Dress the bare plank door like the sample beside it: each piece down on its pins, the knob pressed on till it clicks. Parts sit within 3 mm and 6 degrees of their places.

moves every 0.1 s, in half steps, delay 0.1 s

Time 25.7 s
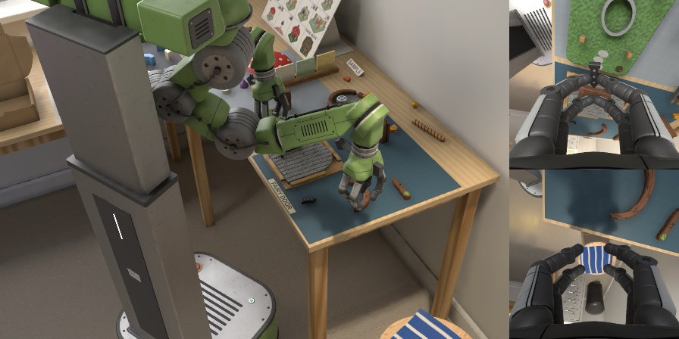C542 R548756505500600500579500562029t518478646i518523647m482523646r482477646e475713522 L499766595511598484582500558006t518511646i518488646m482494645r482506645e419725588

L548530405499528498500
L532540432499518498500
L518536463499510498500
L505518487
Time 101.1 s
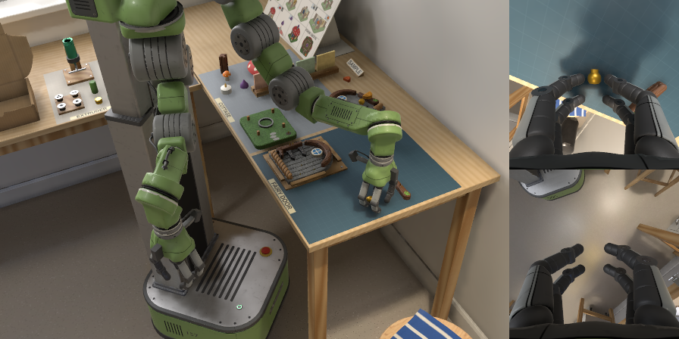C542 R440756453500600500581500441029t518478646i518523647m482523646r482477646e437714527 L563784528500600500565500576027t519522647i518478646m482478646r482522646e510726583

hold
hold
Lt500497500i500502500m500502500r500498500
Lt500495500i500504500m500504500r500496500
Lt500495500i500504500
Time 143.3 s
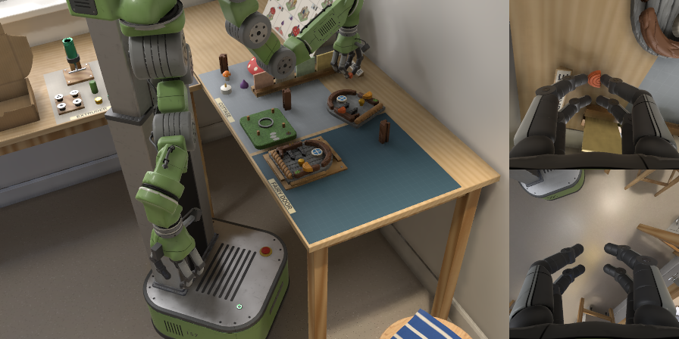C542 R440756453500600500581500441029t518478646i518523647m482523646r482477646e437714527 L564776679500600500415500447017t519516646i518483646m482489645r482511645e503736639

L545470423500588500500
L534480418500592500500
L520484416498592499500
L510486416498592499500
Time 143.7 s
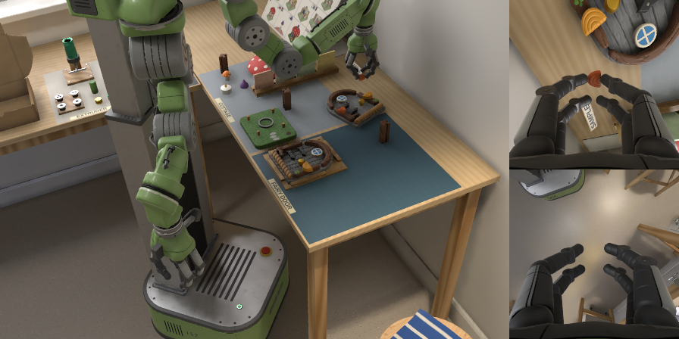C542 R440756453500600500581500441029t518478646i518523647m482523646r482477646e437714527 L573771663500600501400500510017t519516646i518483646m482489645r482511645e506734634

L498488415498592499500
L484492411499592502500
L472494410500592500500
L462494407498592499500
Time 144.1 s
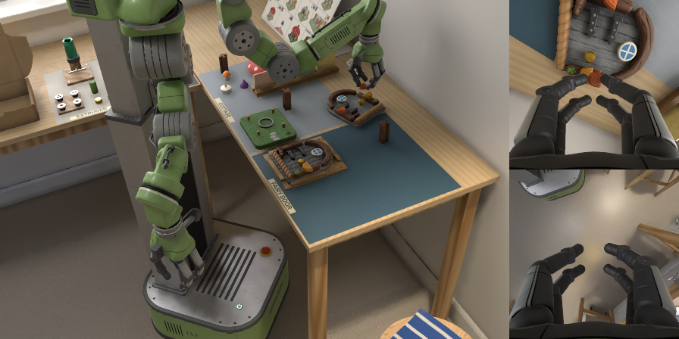C542 R440756453500600500581500441029t518478646i518523647m482523646r482477646e437714527 L572769644500600501429499571017t519516646i518483646m482489645r482511645e500733626

L450496406498592501500
L438498405499592502500
L426498404500590500500
L418500404498588499500
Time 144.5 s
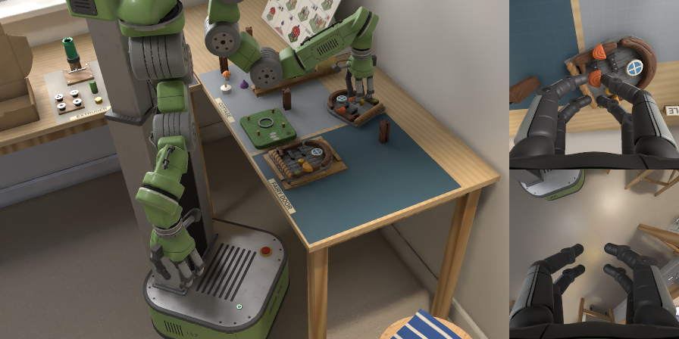C542 R440756453500600500581500441029t518478646i518523647m482523646r482477646e437714527 L560768623500600501491499600017t519516646i518483646m482489645r482511645e486733621

L412502409498584501500
L407502412498578501500
L404504415499574502500
L401506418499572502500
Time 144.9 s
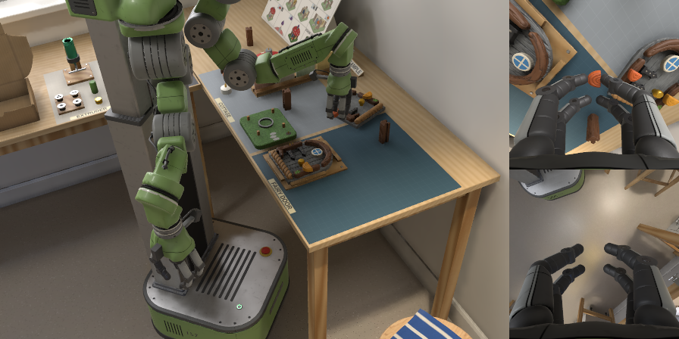C542 R440756453500600500581500441029t518478646i518523647m482523646r482477646e437714527 L544768605501600501544499590017t519516646i518483646m482489645r482511645e473732621

L399508422497568503500
L398510426497564503500
L408512434498554501500
L426514450498542501500
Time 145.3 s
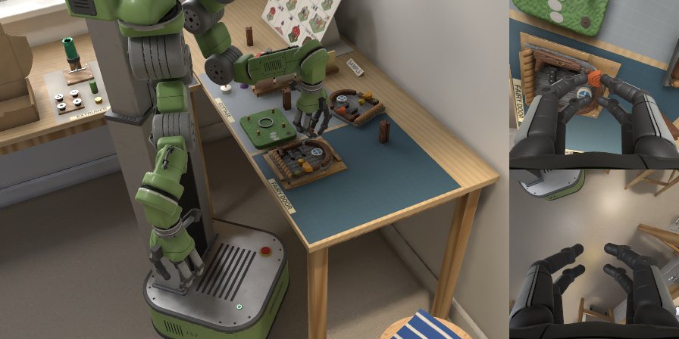C542 R440756453500600500581500441029t518478646i518523647m482523646r482477646e437714527 L522769588501600501583499556017t519516646i518483646m482489645r482511645e462731629

L451512466498526501500
L479506486499512502500
hold
hold
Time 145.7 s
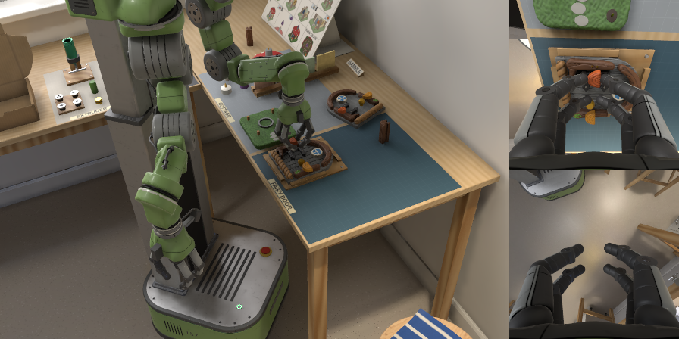C542 R440756453500600500581500441029t518478646i518523647m482523646r482477646e437714527 L511771580501600501593499536017t519516646i518483646m482489645r482511645e462732634

L500500500498498501500
hold
hold
L497504512500502500500
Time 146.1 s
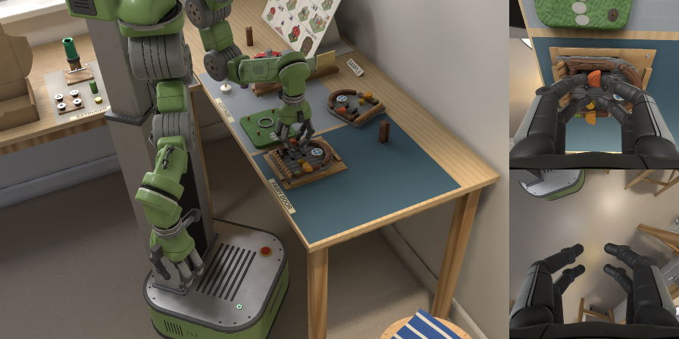C542 R440756453500600500581500441029t518478646i518523647m482523646r482477646e437714527 L511771580500600500593500537017t519516646i518483646m482489645r482511645e462732634

L494506521500506500500
L495508519
L497510510
L499512504
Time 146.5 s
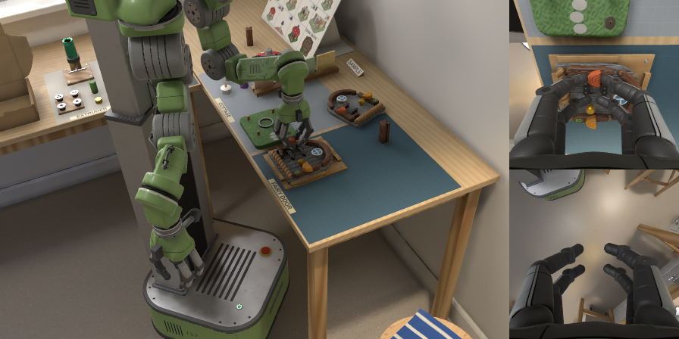C542 R440756453500600500581500441029t518478646i518523647m482523646r482477646e437714527 L510773583500600499594500535017t519516646i518483646m482489645r482511645e459733636

L500512500
L500512500
L499512502
hold
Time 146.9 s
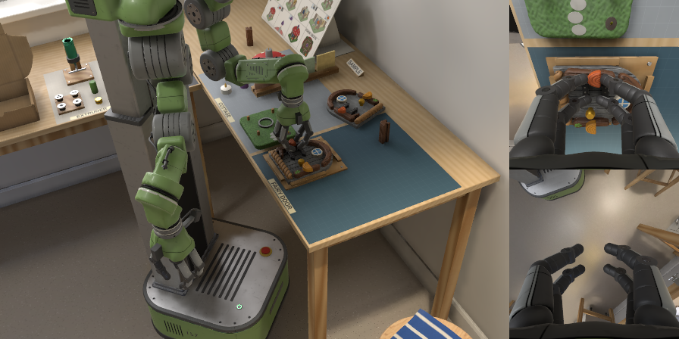C542 R440756453500600500581500441029t518478646i518523647m482523646r482477646e437714527 L510776583500600500594500535017t519516646i518483646m482489645r482511645e458734637

hold
hold
L500500500t500498499i500503499
L500496500t501500500i500501500
L500496500500500500500t500501500i500499500m500499500r500501500
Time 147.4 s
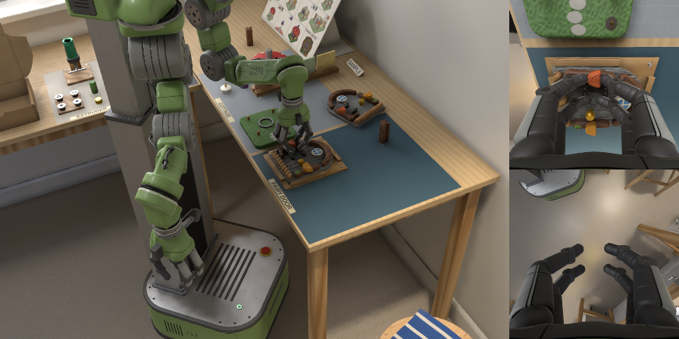C542 R440756453500600500581500441029t518478646i518523647m482523646r482477646e437714527 L510776584500600500594500535017t519516646i518483646m482489645r482511645e458734637

Lt500502500i500498500m500498500r500502500
Lt499502500i500497500m500497500r500503500
Lt500503500i500497500m500496500r500504500
L499498502t500508500i500492500m500489501r500511501
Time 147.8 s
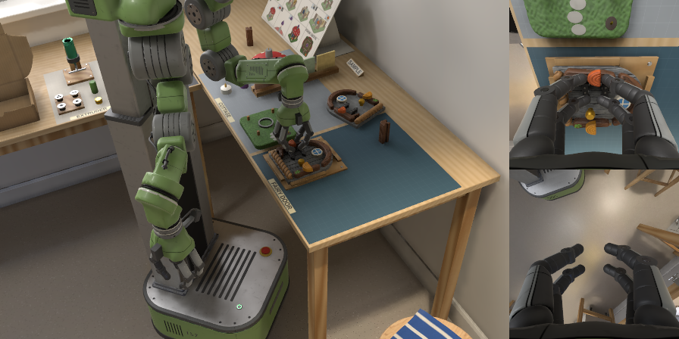C542 R440756453500600500581500441029t518478646i518523647m482523646r482477646e437714527 L510775583500600500594500535022t518518647i518481646m482487645r482513645e459733637

L499494502t500512500i500489500m500485502r500515502
L499484502i500491500m500486502r500514502
L498472501m500491501r500509501
L492454506
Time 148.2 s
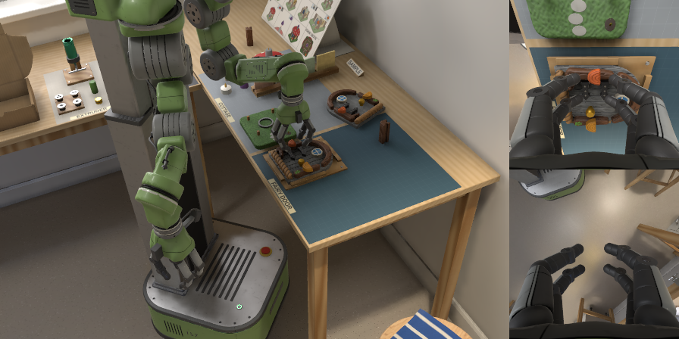C542 R440756453500600500581500441029t518478646i518523647m482523646r482477646e437714527 L510773584500600500594500535043t518530647i518471647m482473647r482527647e459733636

L486440515m500498500r500502500
L472438530
L460444543
L458456543
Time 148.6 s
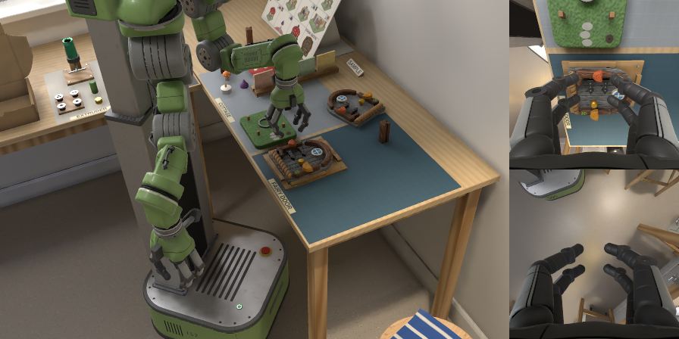C542 R440756453500600500581500441029t518478646i518523647m482523646r482477646e437714527 L506761588500600500594500535045t518531647i518470647m482470647r482530647e456726639

L464472536
L480488522
hold
L500500500
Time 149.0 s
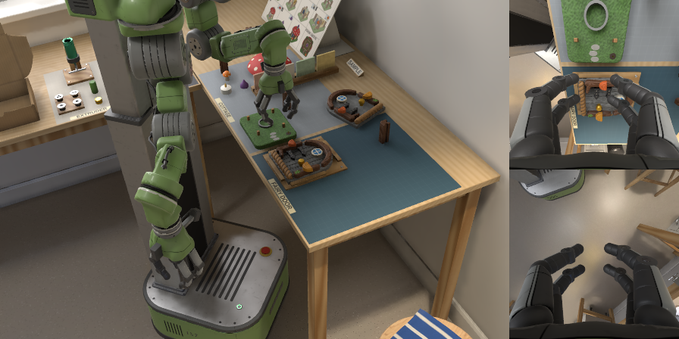C542 R440756453500600500581500441029t518478646i518523647m482523646r482477646e437714527 L500755594500600499594500535045t518531647i518470647m482470647r482530647e450720646

hold
hold
hold
hold
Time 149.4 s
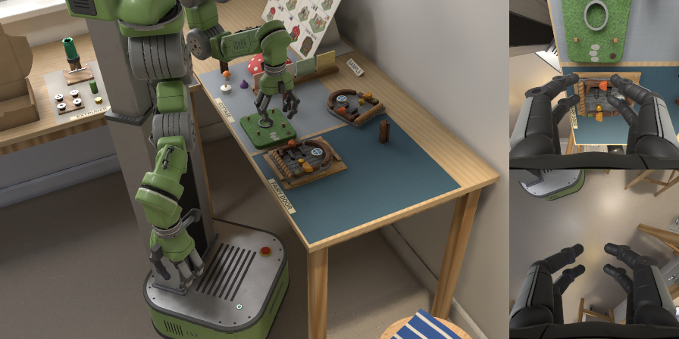C542 R440756453500600500581500441029t518478646i518523647m482523646r482477646e437714527 L500755594500600500594500535045t518531647i518470647m482470647r482530647e450720646

hold
hold
hold
hold
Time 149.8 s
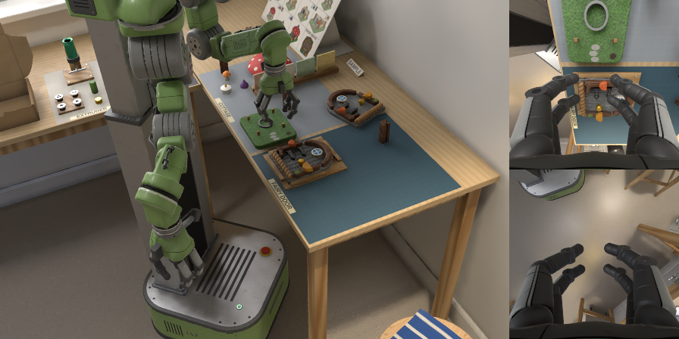C542 R440756453500600500581500441029t518478646i518523647m482523646r482477646e437714527 L500755594500600500594500535045t518531647i518470647m482470647r482530647e450720646

hold
hold
hold
hold
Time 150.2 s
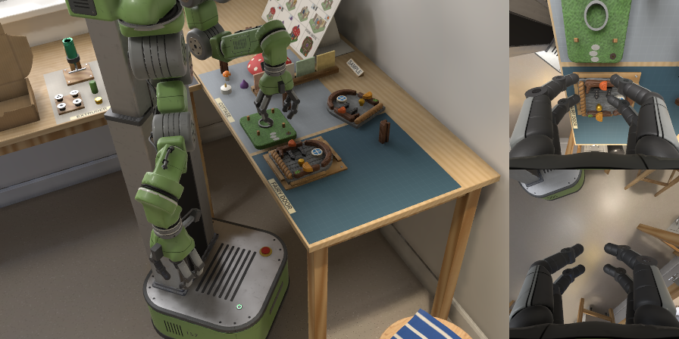C542 R440756453500600500581500441029t518478646i518523647m482523646r482477646e437714527 L500755594500600500594500535045t518531647i518470647m482470647r482530647e450720646

done
